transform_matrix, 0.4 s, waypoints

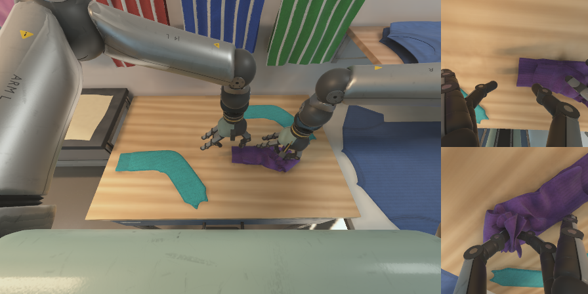R 440 -232 843, 4 5 -100, 58 81 7, 5, tips 0 -15 144, 23 88 141, 0 7 144, -23 87 141. L 462 -37 875, 0 0 -100, -2 -100 0, 60, tips 0 40 145, 23 -100 131, 0 -38 146, -23 -100 131. Base. Head 0 57. Camera 125 -2 1389, 54 0 -84, 0 -100 0
right matrix: -0.813 0.581 0.041 0.440 0.583 0.811 0.054 -0.232 -0.002 0.068 -0.998 0.843; gripper: 0.005; thumb: 0.000 -0.015 0.144; index: 0.023 0.088 0.141; middle: 0.000 0.007 0.144; ring: -0.023 0.087 0.141
left matrix: 1.000 -0.016 -0.003 0.462 -0.016 -1.000 0.004 -0.037 -0.003 -0.004 -1.000 0.875; gripper: 0.060; thumb: 0.000 0.040 0.145; index: 0.023 -0.100 0.131; middle: 0.000 -0.038 0.146; ring: -0.023 -0.100 0.131
base: 0.000 0.000 0.000
head: 0.001 1.002

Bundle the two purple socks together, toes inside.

right matrix: -0.814 0.580 0.042 0.441 0.581 0.812 0.054 -0.232 -0.002 0.069 -0.998 0.846; gripper: 0.060; thumb: 0.000 -0.039 0.145; index: 0.023 0.101 0.131; middle: 0.000 0.038 0.146; ring: -0.023 0.101 0.130
left matrix: 1.000 -0.016 -0.003 0.462 -0.016 -1.000 0.004 -0.038 -0.003 -0.004 -1.000 0.875; gripper: 0.061; index: 0.023 -0.103 0.129; ring: -0.023 -0.103 0.128
head: 0.001 1.000
